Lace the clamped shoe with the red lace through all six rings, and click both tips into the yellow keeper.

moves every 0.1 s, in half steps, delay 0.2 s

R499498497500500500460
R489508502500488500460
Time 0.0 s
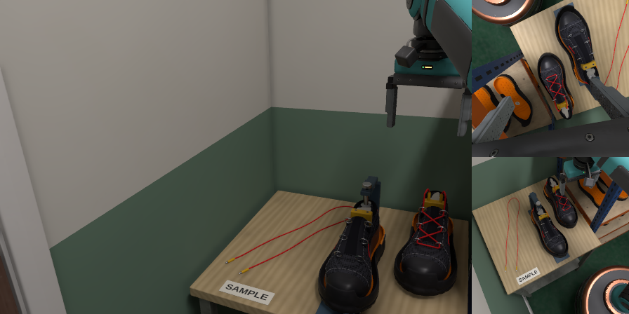C522 R584565432500600500421500561110

R470524509500470500460
R443550517500442500472
R417572526500416500500
R398586533500396500500
R388594538502386501500
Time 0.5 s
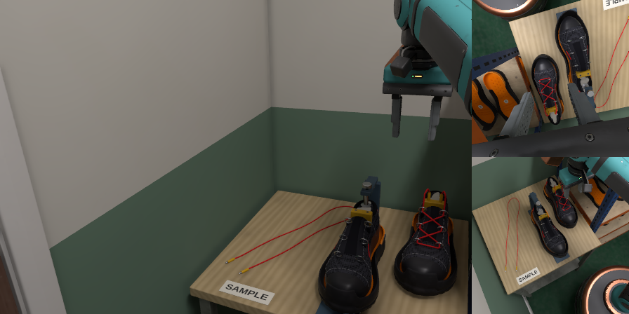C522 R578570434500600500410500543050

R385596538502384501500
R383600537501384503500
R383600537499384502500
R383600537499382502500
R383598537502382501500
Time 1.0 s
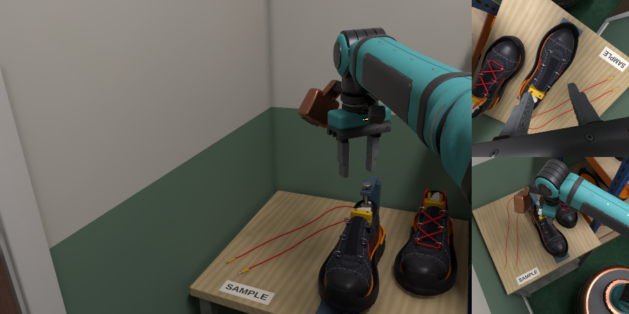C522 R554591442501600500407501463050

R383598534501380503500
R384600533501382503500
R383600534499382502500
R384602533499384502500
R387600532502386501500
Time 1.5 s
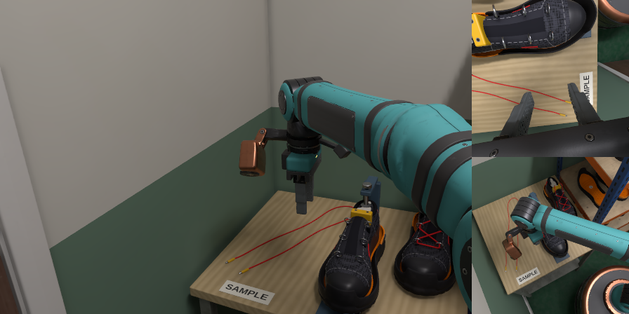C522 R530613450501600500469500405050

R396596529501396503500
R408590525501408503500
R426578520499424502500
R442564514500440500500
R461542508500460500500
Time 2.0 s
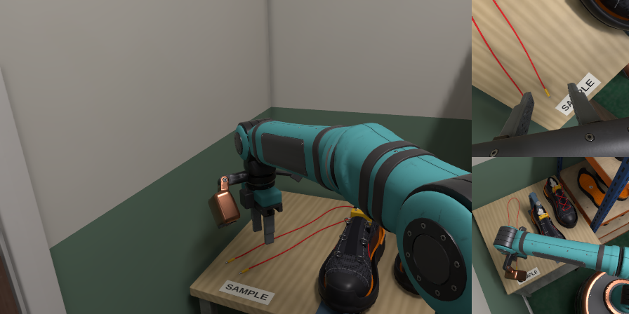C522 R507634457500600500545500411050

R479522503
hold
hold
hold
hold
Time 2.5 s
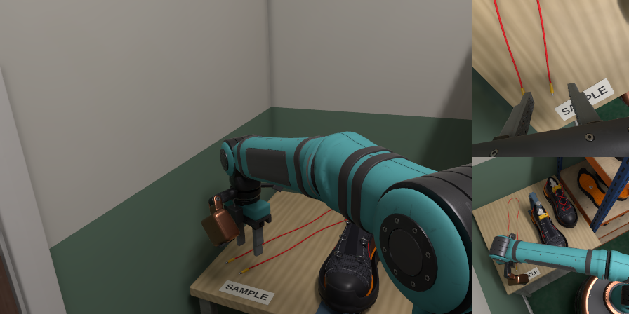C522 R501641459500600500564500423050

hold
R502494497
hold
R501494496
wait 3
R499522497502502501470
R499546497502506501500
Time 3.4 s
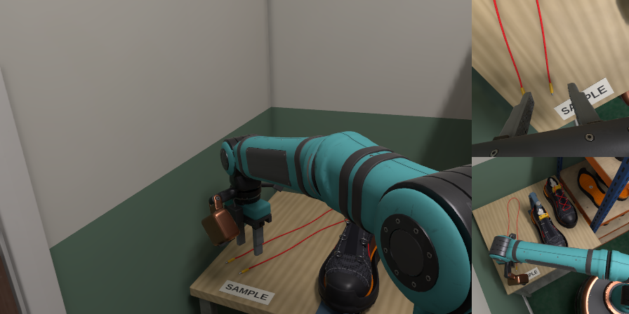C522 R501641459500600500564500423050

R498564499500508500500
R498560499500508500500
R499540497500506500500
R499518497
hold
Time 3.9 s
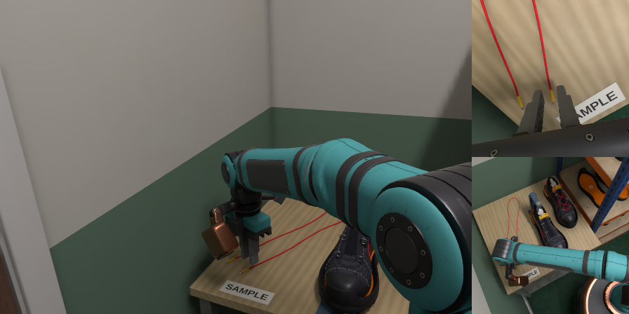C522 R501650459500600500561500421020

hold
hold
R499504497500500500497
R499510497
R499516497
R499514497
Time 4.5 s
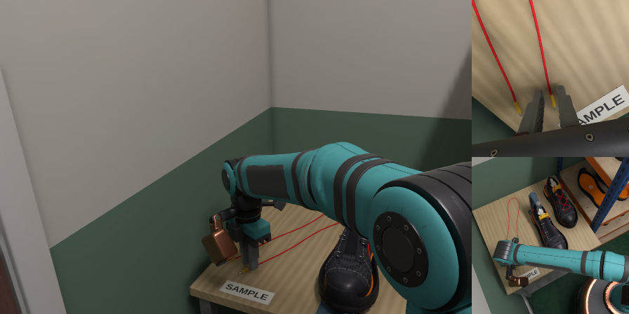C522 R501653459500600500560500420017

R499508497
hold
R499502497500502500500
R499502497500502500483
hold
hold
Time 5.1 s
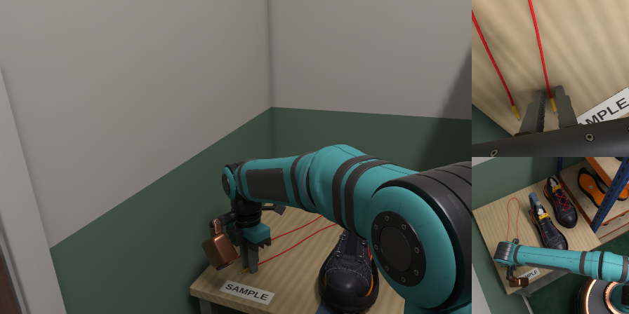C522 R500656459500600500560500420017

hold
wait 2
R499476497
R499450497
R499416497
R501400496
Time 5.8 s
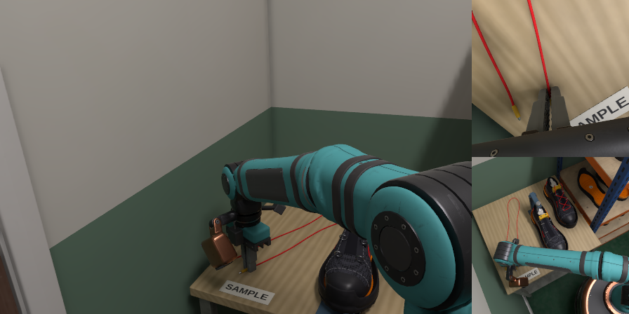C522 R500654459500600500559500419005

R499394497
R502394497500502500500
R511396495502518501500
R524402490503538502500
R544424481504572505500
